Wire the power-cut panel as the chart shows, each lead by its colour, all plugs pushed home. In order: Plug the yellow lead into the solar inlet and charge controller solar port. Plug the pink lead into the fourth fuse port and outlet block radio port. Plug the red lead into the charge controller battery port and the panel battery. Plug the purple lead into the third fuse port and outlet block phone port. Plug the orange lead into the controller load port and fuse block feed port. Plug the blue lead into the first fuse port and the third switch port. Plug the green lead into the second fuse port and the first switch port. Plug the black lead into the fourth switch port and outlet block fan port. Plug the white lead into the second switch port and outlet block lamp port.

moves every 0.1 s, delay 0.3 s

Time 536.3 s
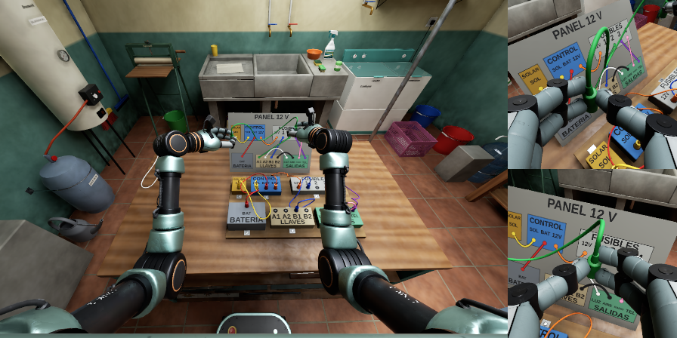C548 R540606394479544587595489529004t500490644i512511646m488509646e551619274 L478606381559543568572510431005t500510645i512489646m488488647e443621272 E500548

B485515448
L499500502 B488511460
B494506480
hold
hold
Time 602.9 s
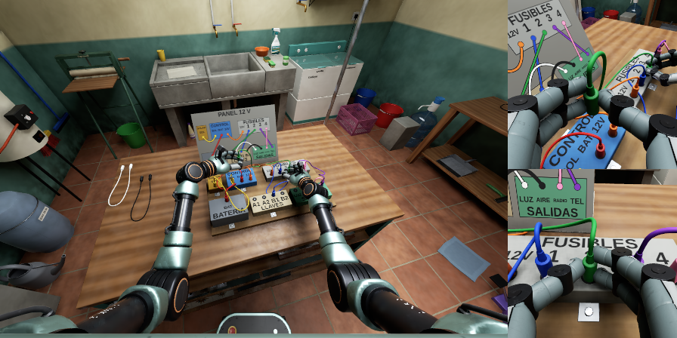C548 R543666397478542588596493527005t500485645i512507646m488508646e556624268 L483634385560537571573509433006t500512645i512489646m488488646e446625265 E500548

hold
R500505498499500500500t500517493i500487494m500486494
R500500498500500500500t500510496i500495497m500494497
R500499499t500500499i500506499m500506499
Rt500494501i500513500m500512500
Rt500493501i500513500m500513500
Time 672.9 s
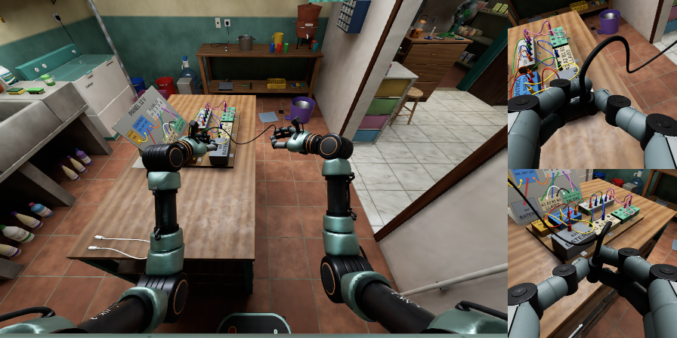C548 R520605382441539571572485568005t500490644i512512646m488512646e555622271 L460606378525546585592517464003t500509644i512491646m488486647e448626263 E500548

hold
hold
hold
B500499501
B500497505
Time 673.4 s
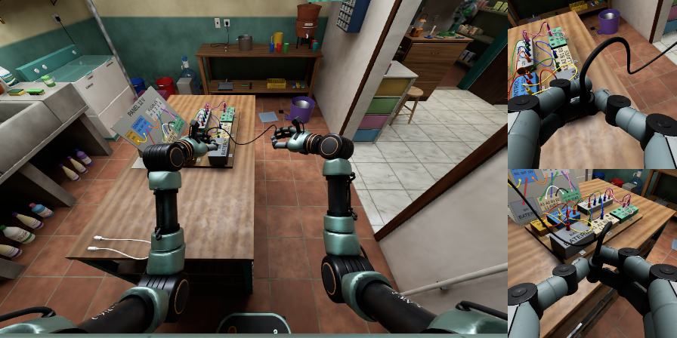C548 R519605382441539571572486568005t500490644i512512646m488512646e553622271 L459605377525546585592517464003t500509644i512491646m488486647e447626263 E500548

B500493511
B500489519
B500484526
B500480533
B501475539
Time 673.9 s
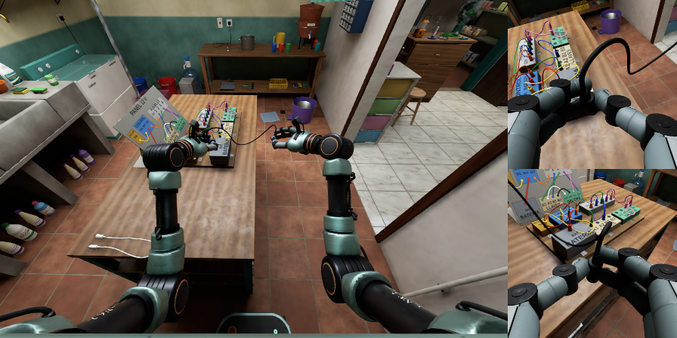C548 R519605382441539571572486568005t500490644i512512646m488512646e553622271 L459605377525546585592517464003t500509644i512491646m488486647e447626263 E500548

B501472545
B501469551
B502466558
B502463562
B502459567
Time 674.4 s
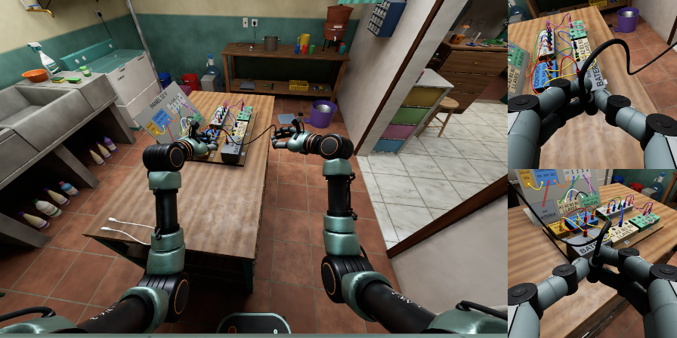C548 R519605382441539571572486568005t500490644i512512646m488512646e553622271 L459605378525546585592517464003t500509644i512491646m488486647e447626264 E500548

B502457571
B503454576
B503452579
B503451581
B504450582
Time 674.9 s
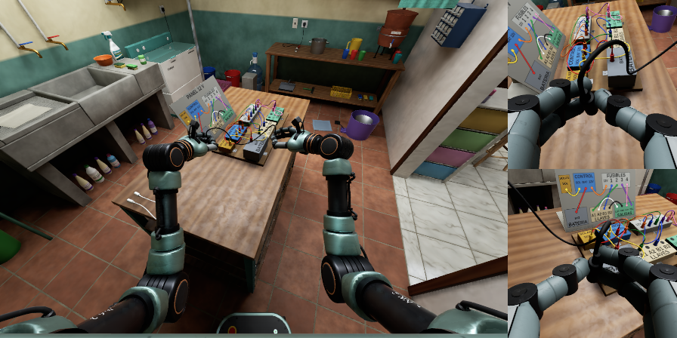C548 R519605382441539571572486568005t500490644i512512646m488512646e554622273 L459605378525546585592517464003t500509644i512491646m488486647e448626262 E500548

B504448586
B504449585
B504448587
B504447587
B503448585
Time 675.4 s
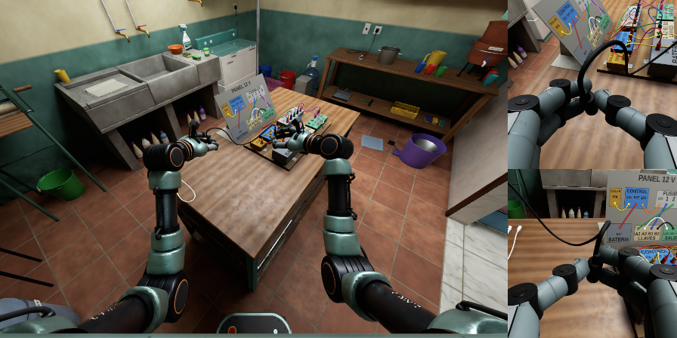C548 R519605382441539571572486568005t500490644i512512646m488512646e553622271 L459605378525546585592517464003t500509644i512491646m488486647e446626264 E500548

B503449584
B503451582
B504452580
B503454577
B503456573
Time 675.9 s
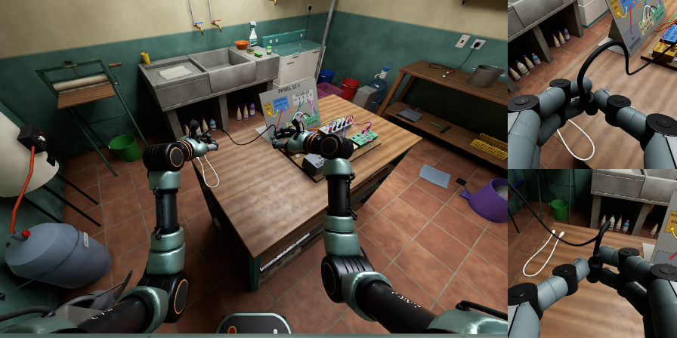C548 R519605382441539571572486568005t500490644i512512646m488512646e553622273 L459605378525546585592517464003t500509644i512491646m488486647e447626262 E500548

B502459568
B502461564
B502465558
B502468553
B501471548
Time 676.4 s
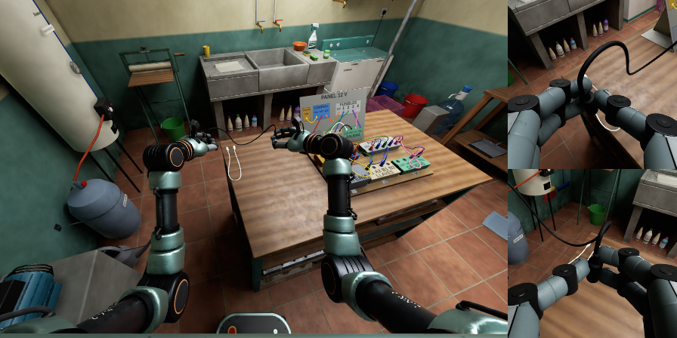C548 R519605382441539571572486568005t500490644i512512646m488512646e553622271 L459605378525546585592517464003t500509644i512491646m488486647e446626264 E500548

B500476540
B500480534
B500483528
B500487521
B500492514
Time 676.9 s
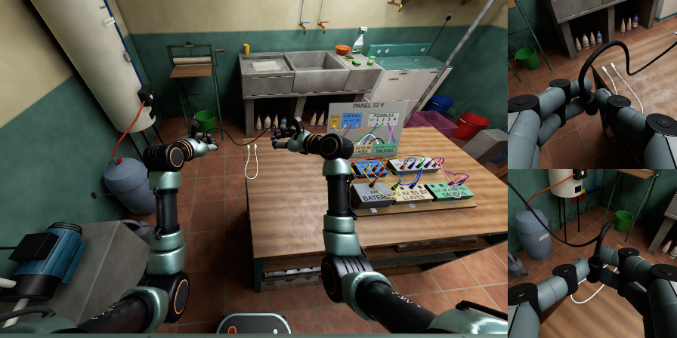C548 R519605382441539571572486568005t500490644i512512646m488512646e553622271 L459605377525546585592517464003t500509644i512491646m488486647e446626263 E500548

B500496507
hold
hold
hold
hold
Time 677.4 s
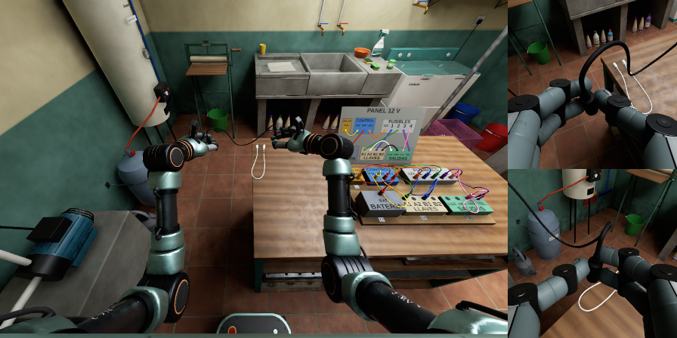C548 R519605382441539571572486568005t500490644i512512646m488512646e553622271 L459605377525546585592517464003t500509644i512491646m488486647e446626263 E500548

hold
hold
hold
hold
hold
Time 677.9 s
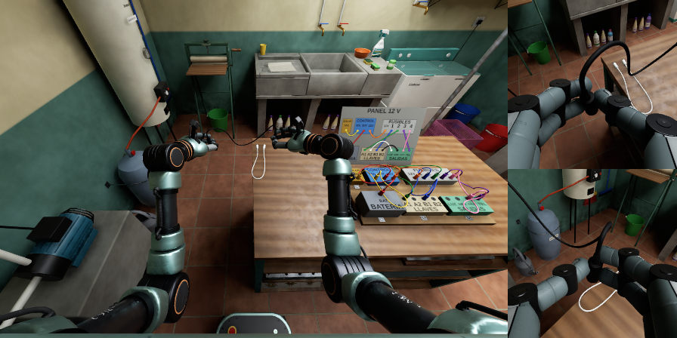C548 R519605382441539571572486568005t500490644i512512646m488512646e553622271 L459605377525546585592517464003t500509644i512491646m488486647e447626263 E500548

B500498500
B499494501
B498489502
B498485502
B497480503
B496476504
B496472504
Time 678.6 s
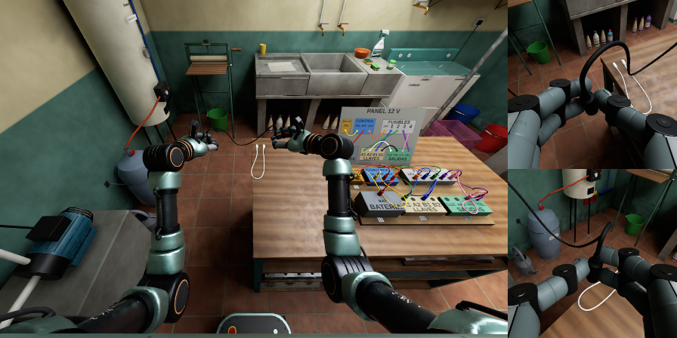C548 R520605382441539571572486568005t500490644i512512646m488512646e554622271 L459606377525546585592517464003t500509644i512491646m488486647e448626263 E500548

B496469504
B495464505
B494460506
B493456507
B493453507
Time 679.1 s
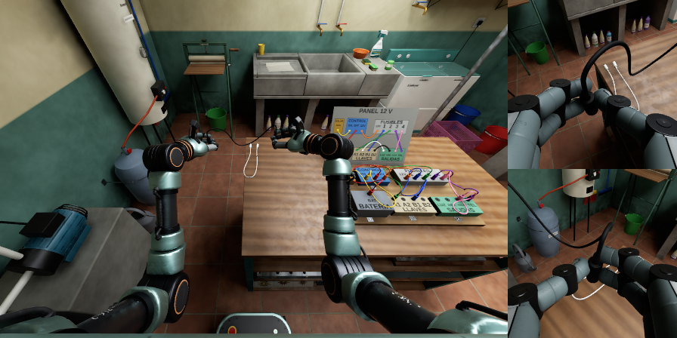C548 R519605382441539571572486568005t500490644i512512646m488512646e553622271 L459605377525546585592517464003t500509644i512491646m488486647e447626263 E500548

B493449508
B492446508
B492442509
B491440509
B491439509
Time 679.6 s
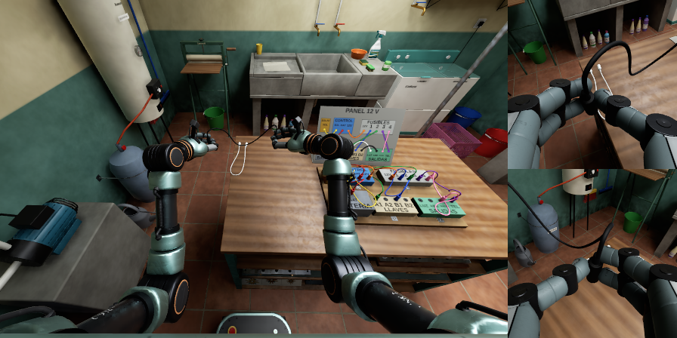C548 R519605382441539571572486568005t500490644i512512646m488512646e553622271 L459605378525546585592517464003t500509644i512491646m488486647e447626264 E500548

B491435510
B491432510
B490432510
B490430510
B490427511
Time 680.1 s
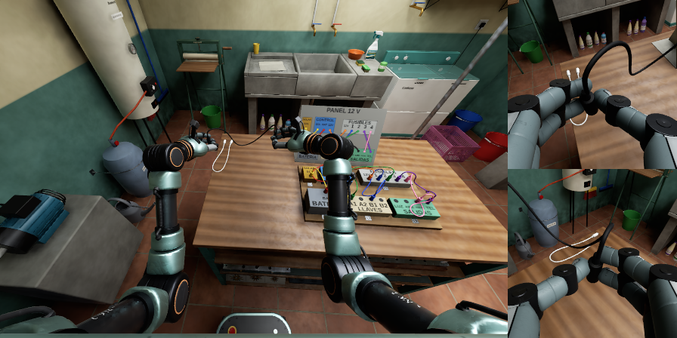C548 R520605382441539571572485568005t500490644i512512646m488512646e557622271 L459605378525546585592517464003t500509644i512491646m488486647e451626263 E500548

B489426511
B489424512
B489425511
B490425511
B489423512
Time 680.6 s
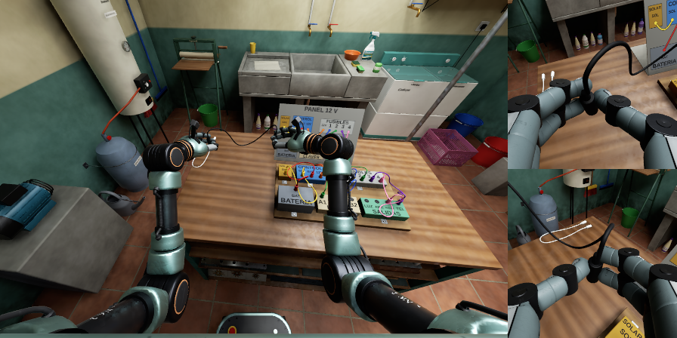C548 R520605382441539571572486568005t500490644i512512646m488512646e554622271 L459606377525546585592517464003t500509644i512491646m488486647e447626263 E500548

B489424512
B489423511
B490425511
B489425511
B489426511
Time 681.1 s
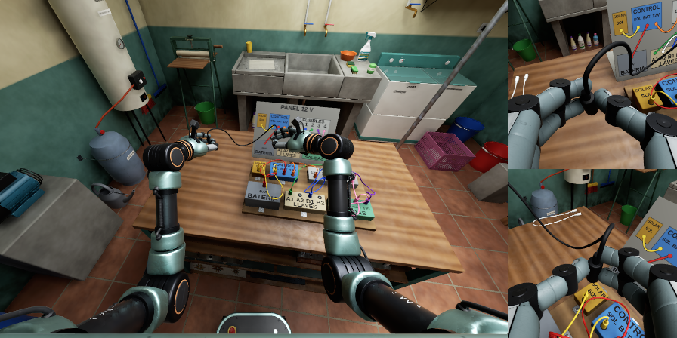C548 R519605382441539571572486568005t500490644i512512646m488512646e557622270 L459606378525546585592517464003t500509644i512491646m488486647e450626263 E500548

B490427511
B491430511
B490431510
B490433510
B490434510
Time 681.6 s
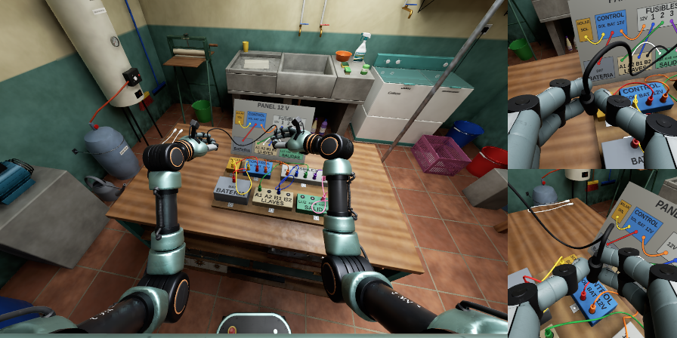C548 R519605382441539571572486568005t500490644i512512646m488512646e553622271 L459605378525546585592517464003t500509644i512491646m488486647e446626264 E500548

B491439509
B492442508
B492443509
B492447508
B493450508
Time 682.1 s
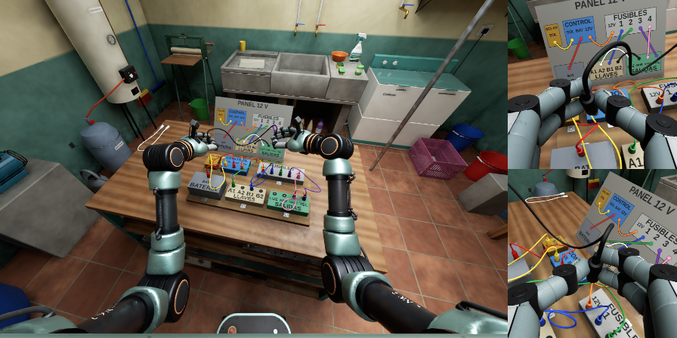C548 R519605382441539571572486568005t500490644i512512646m488512646e555622271 L459605378525546585592517464003t500509644i512491646m488486647e449626263 E500548

B493453507
B494456507
B494460506
B495464505
B495468504
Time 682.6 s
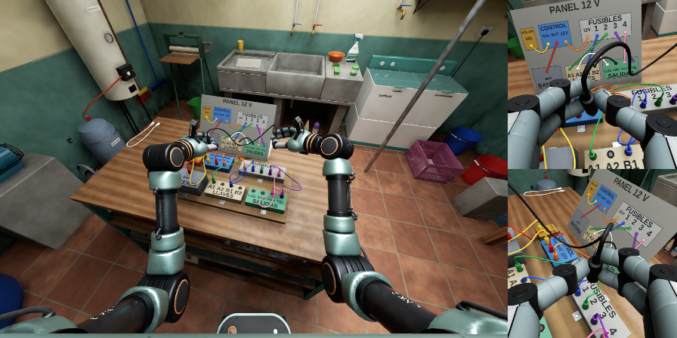C548 R519605382441539571572486568005t500490644i512512646m488512646e553622271 L459605378525546585592517464003t500509644i512492646m488486647e446626263 E500548

B496473504
B497477504
B497482503
B498485502
B498490501
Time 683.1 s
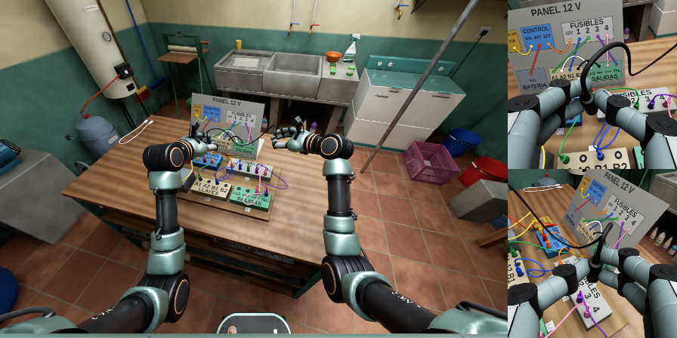C548 R519605382441539571572486568005t500490644i512512646m488512646e553622271 L459605378525546585592517464003t500509644i512492646m488486647e447626263 E500548

B499495501
hold
hold
hold
hold
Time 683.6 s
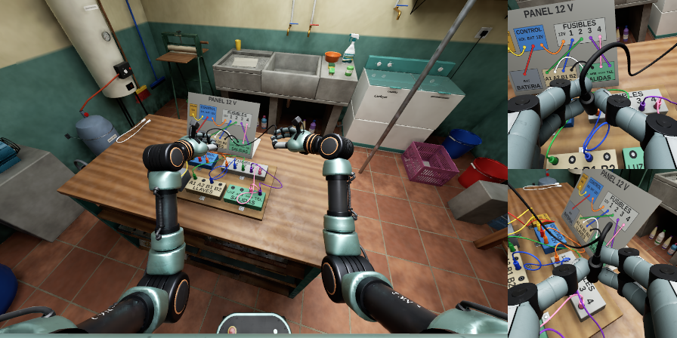C548 R519605382441539571572486568005t500490644i512512646m488512646e552622271 L459605378525546585592517464003t500509644i512492646m488486647e446626263 E500548

hold
hold
hold
hold
R499507500 L501513500
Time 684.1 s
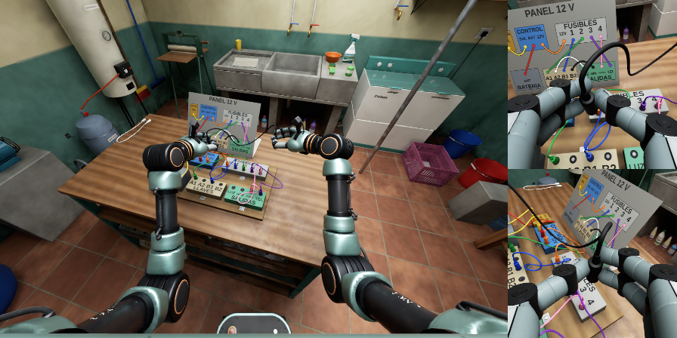C548 R519605382441539571572486568005t500490644i512512646m488512646e553622271 L459605377525546585592517464003t500509644i512492646m488486647e447626263 E500548

R499517501 L503527501
R499526501500499500500 L504540501
R500531500 L504548500500501500500
R500533500 L503554498
R500532499501500500500 L502553497
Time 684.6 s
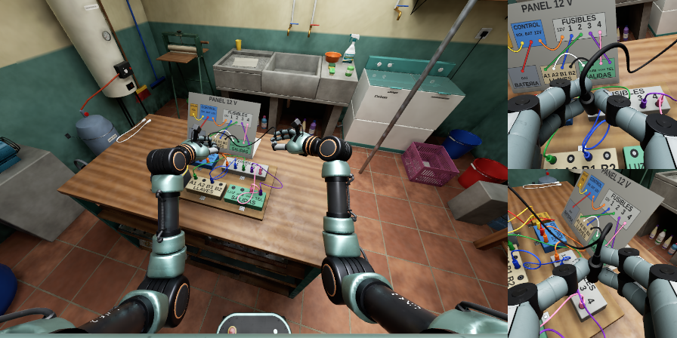C548 R519610382441539571572486568005t500490644i512512646m488512646e553623269 L460613378525546585592517464003t500509644i512492646m488486647e447627259 E500548

R501533498 L501553496
R502532497500501500500 L500551495
R502525497 L499540495500499499500
R502518497 L499529495
R501508498 L499513497
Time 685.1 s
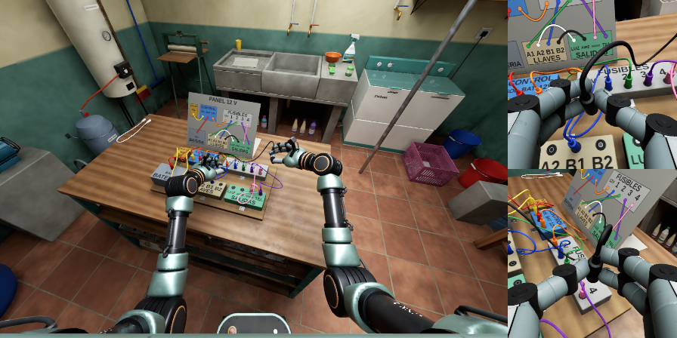C548 R519627383440539570571485569005t500490644i512512646m488512646e554625265 L461639378526546585591517463003t500509644i512492646m488486647e446630250 E500548

hold
hold
hold
hold
hold
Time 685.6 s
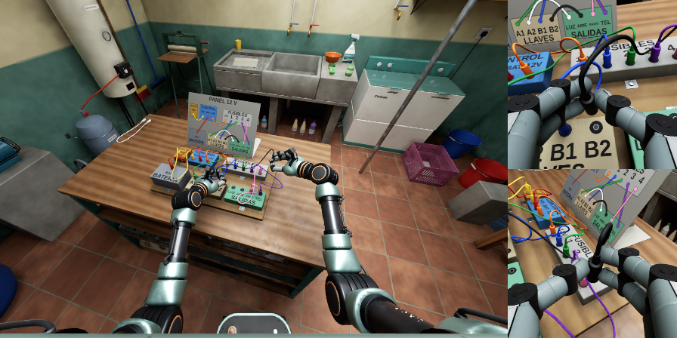C548 R520635382441539571572486568005t500490644i512512646m488512646e554626262 L461652376525546585592516464003t500509644i512492646m488486647e445631247 E500548

R500499500 L500498500
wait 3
L500504499499500502500
L501510499498501505500
L501515500497502506500
L501518500496502505500
